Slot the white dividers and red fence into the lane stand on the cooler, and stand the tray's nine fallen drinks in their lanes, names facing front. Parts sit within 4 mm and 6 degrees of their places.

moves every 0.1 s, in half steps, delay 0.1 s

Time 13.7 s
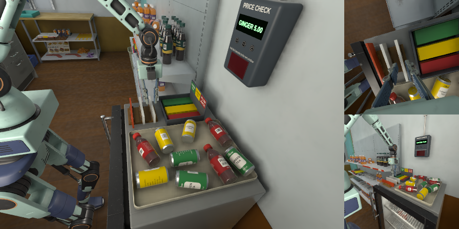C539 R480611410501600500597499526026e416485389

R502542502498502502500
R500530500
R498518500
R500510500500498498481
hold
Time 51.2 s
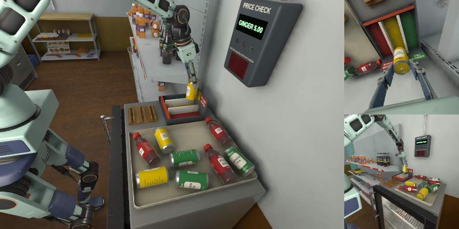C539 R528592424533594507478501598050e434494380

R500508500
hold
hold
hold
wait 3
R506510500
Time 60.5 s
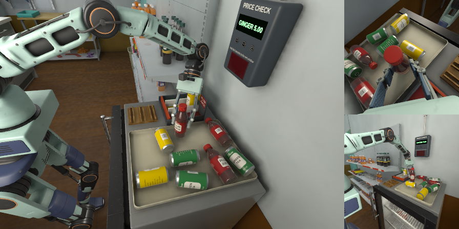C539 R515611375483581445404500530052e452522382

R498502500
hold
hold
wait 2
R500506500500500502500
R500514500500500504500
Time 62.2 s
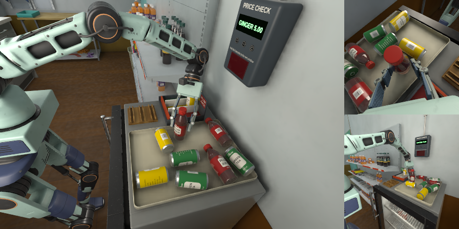C539 R515615375482581445404499530068e453525382

hold
R500496500502500500500
R500482500510502496500
R498464498518504491500
R498446496531512487500
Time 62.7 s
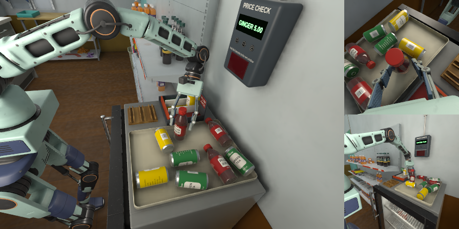C539 R515612375484585451405500531068e451518379

R500436494543520484500
R500436492549526480500
R498442492551532476500
R496454494549536472500
R498468496545536472500
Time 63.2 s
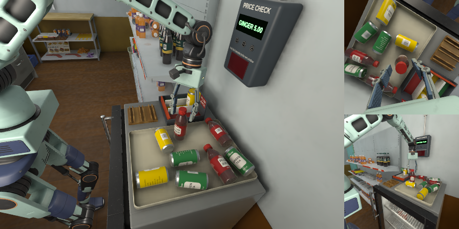C539 R515596373498600495416501555068e437493357

R498482496535530475500
R498492496525524481500
R498498500516516489500
R500498500508508492500
R500500500504504496500
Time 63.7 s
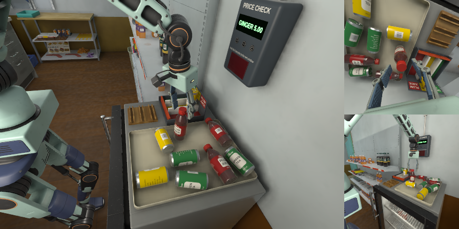C539 R514594372515598515429500570068e427484348

R500500500502502498500
hold
hold
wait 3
R500500500500500500460
R500500500500500500460
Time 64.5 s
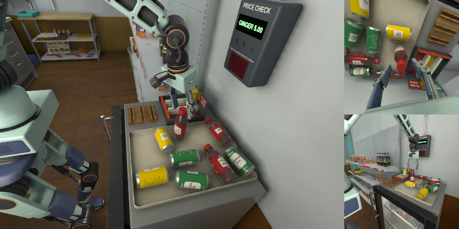C539 R514594372516597516430500571068e426483348

R500500500500500500460
R500500500500500500462
hold
hold
hold
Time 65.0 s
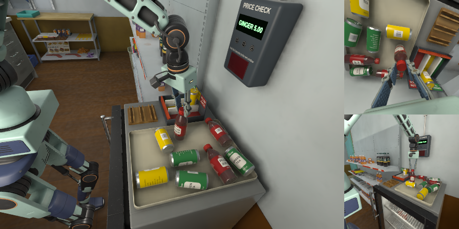C539 R514594372517597516430500571029e426483348

hold
R500488502500502500500
R502464508500504500500
R509442526500510500500
R516432555500522500500
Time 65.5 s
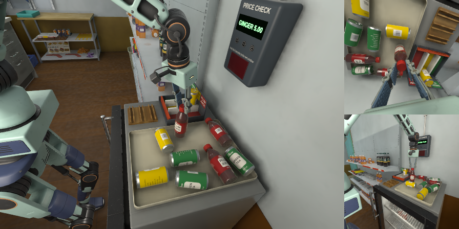C539 R515587375517597516433500574029e425482350

R527434579500532500500
R534442593500538500500
R542458596500538500500
R548476594500536498500
R547498576502530498500
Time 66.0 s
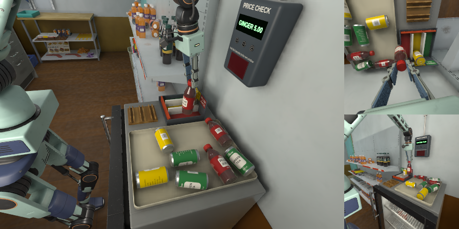C539 R525574399520598508461501592029e430487366

R542516552502520498500
R531524527502510498500
R520520513
R510512504
R504506500
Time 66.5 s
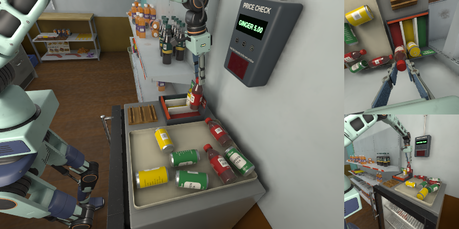C539 R533579407522597507470500595029e437495372

R502502500
hold
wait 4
R506508500
R512518502
R510528502
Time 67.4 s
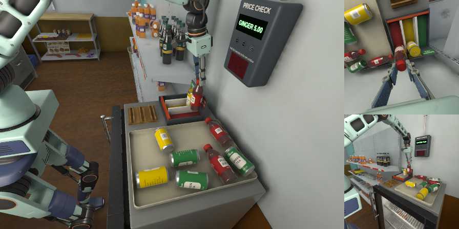C539 R534580407522597507470500595029e438496372

R504532500500502498500
R500530500
R498526500
R498520500
R500512500
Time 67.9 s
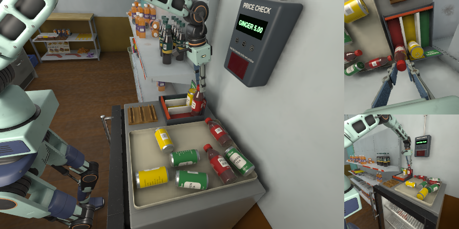C539 R535589408523597507471501596029e440498373

R500506500
hold
hold
R500500500500500500512
hold
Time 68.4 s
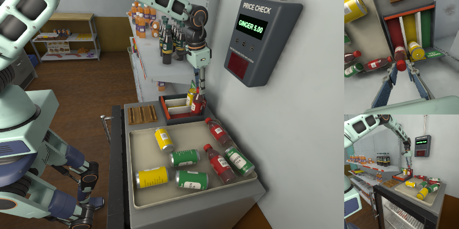C539 R535590408523597507471500596029e440498373

hold
hold
R500496500
R500476500
R498456496
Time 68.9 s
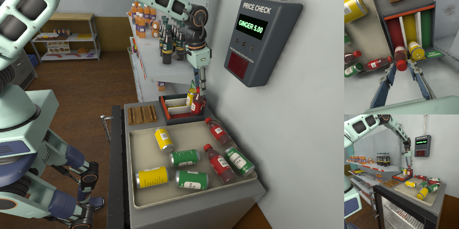C539 R535589408523597506471501596041e439498373

R495456478498502500500
R492468454496506498519
R489486426494510496500
R486502401492512494500
R482516387492514494500
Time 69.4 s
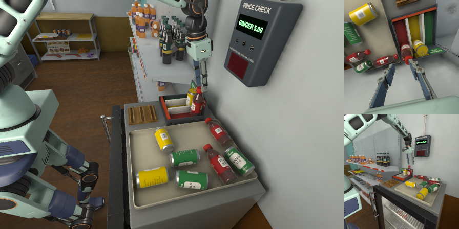C539 R533581395526597502476504597060e433490367

R483524381490516492500
R483530381490514492500
R481534381490514492500
R483536381492516492500
R482540385492516492500
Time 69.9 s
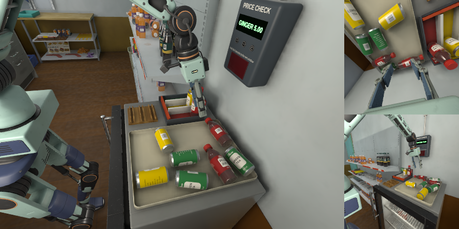C539 R528589362533594491490513599060e426483360

R482544385492514492500
R482548387492512492500
R484550397492512492500
R485548411494512492500
R488540436496508494500
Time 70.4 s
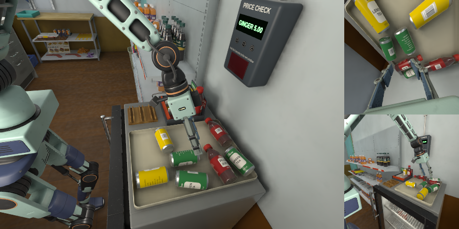C539 R523602332539590480504520598060e428484355

R492534456496504498500
R497526476498502500500
R500518490
R500510496
R500506498
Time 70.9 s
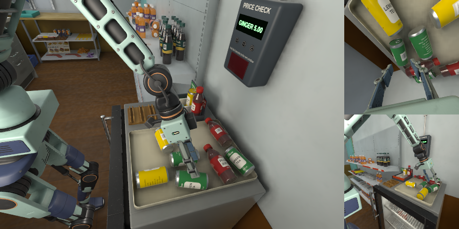C539 R521609323540589478507521597060e431487354

hold
hold
hold
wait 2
R500522498
R498544494500502498500
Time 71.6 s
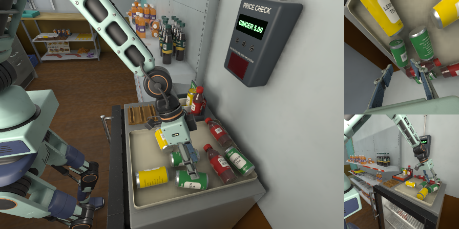C539 R521611323540589478508521597060e432488354

R498552490
R500544490
R498534492
R500522496
R500512498
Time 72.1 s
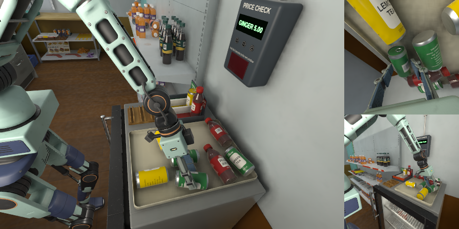C539 R521622321540589477509521597060e438493354

R500506498
hold
R500502498500500500488
hold
hold
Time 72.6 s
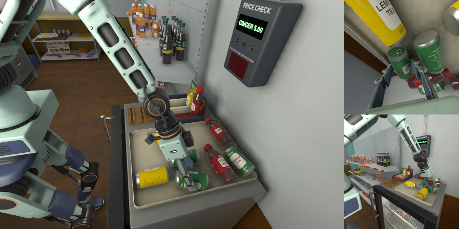C539 R521623321540589477509521597053e439494354

hold
R500496502
R500474506
R501448514502502500500
R503428528514508503500
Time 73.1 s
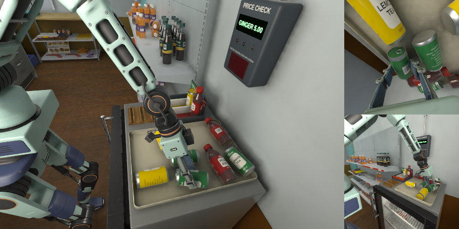C539 R521618322540589478509520597053e436491354

R503420538528516505500
R504432546542524510500
R506448554554530514500
R508468556559534518500
R508480556561538520500e518526437
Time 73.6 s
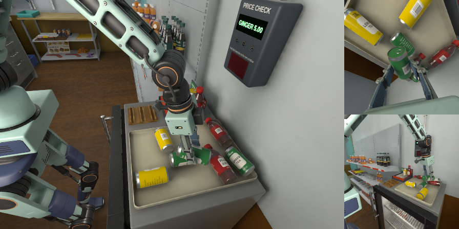C539 R522602335527596507533484593053e430487340

R508492556559540526500e530538443
R506500552557538530500
R506506552557538534500
R506510550555538538500
R506516550552534542500
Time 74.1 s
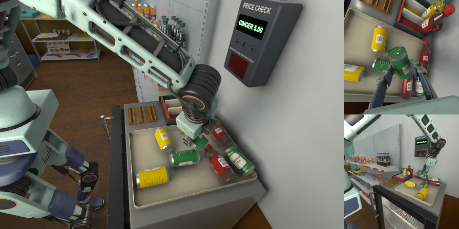C539 R524603350510587549572460557053e440501327

R506520550550532544500
R506524548546530546500
R506526546544526548500
R504530544540522548500
R504532540536518545500
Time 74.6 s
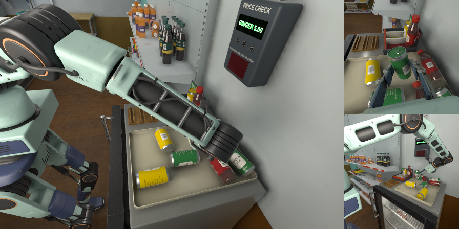C539 R526610363494558581596483520053e453528320

R503528530527512535500
R501524520519508523500
R500518512510504512500
R500514504504502506500
R500510502
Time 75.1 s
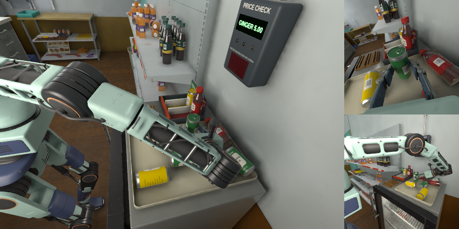C539 R526616369489543589599501512053e457545320

R500506500
R500502500
hold
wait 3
R500508498502500500500
R498516498502500502500
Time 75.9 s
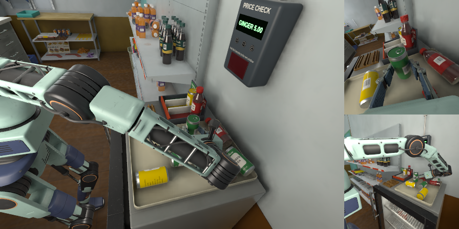C539 R526617369489543589599501512053e457547320

R498516500
R500508500
R500504500
R500502500500500500514
hold
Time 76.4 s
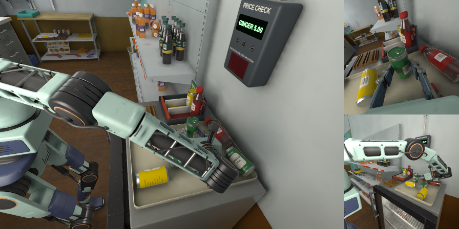C539 R526620369489543590599502512053e458550320

R500500500
hold
R500500500498500500500
R500492500488496498500
R500484502474492495500
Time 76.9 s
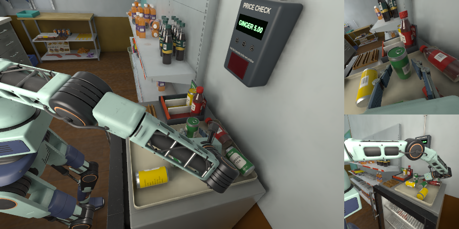C539 R526620369488544589599502512067e458547321

R500476506460486492500
R500472508450478490500
R500472510443470486500
R500474512441464482500
R498476512441460476500
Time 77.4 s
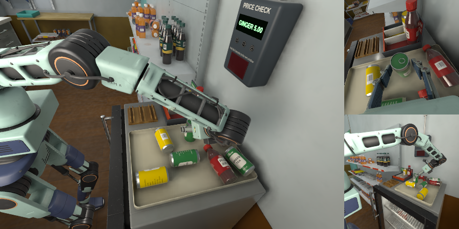C539 R526613370480578559595500532067e458526339

R498484510445458472500
R496486510447454468500
R492490510449454466500
R490494508453454462500
R492498504461456462500
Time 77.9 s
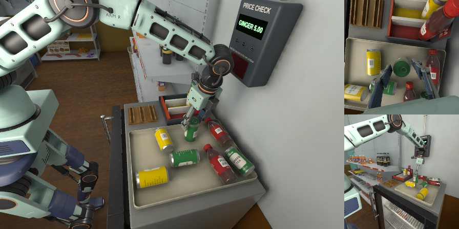C539 R525609372494600506574500568067e446504363

R494500502473464469500
R494502502481472477500
R496502500489482484500
R498502502494490490500
R498502500496496496500
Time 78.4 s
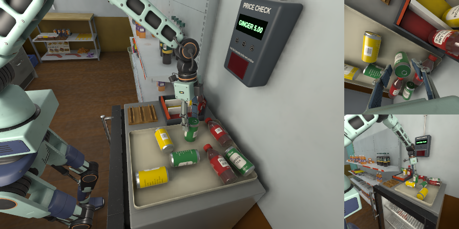C539 R523609373519597488552500585067e437494370

R500500500498498498500
R500500500
hold
hold
hold
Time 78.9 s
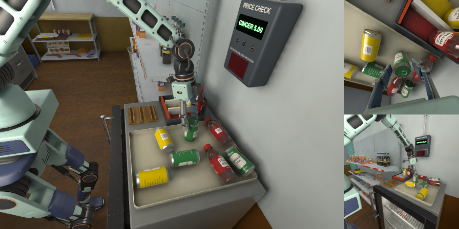C539 R523609372521597487551500586067e436493370

hold
R500500502500500500478
hold
R500500500
hold
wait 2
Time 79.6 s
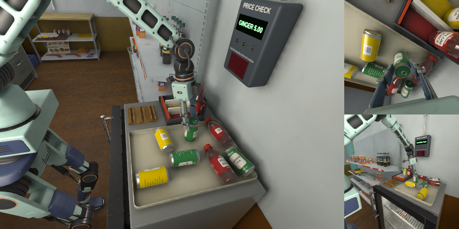C539 R523609373521597487551500586052e436493370

R500488500
R498464502500500500504
R491442518500496500500
R480432543500492500500
R469434569500488500500
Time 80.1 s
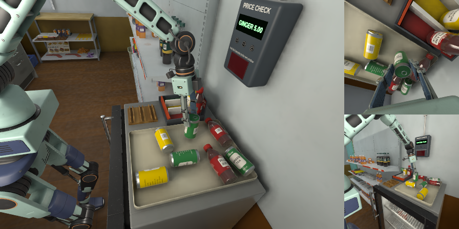C539 R522601375521597488549500587052e431489370

R461446589500486500500
R458460602500484500500
R462472611500482502500
R468480615500482500500
R474488617500482500500
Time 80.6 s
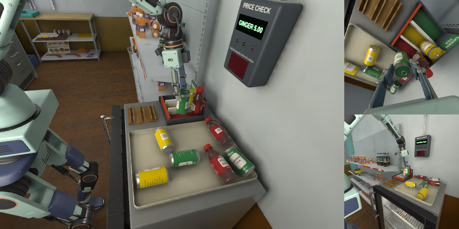C539 R512589402522597491535501594052e422485379

R486496616500482500500
R499506618502482500500e520534541
R518516607502484500500e532548541
R539520586500488498500e542560542
R548522560500492498500e541558534
